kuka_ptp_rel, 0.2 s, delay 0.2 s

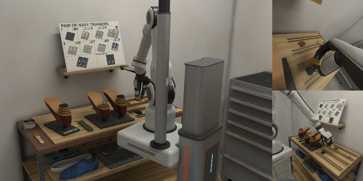R joints 33 3 134 -65 21 85, 463 -299 118, 9 5 -99, 38 -92 -2, 32, tips 22 41 176, 34 93 177, 9 97 177, -14 61 80, -32 60 73. Torso joints 530. Base. Camera -755 1098 717, 64 -72 -29, -75 -66 0

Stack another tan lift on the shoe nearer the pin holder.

PTP_REL {A1 0.49, A2 -2.45, A3 0.57, A4 11.25, A5 -0.94, A6 -15.05}
GRIP(17.0)
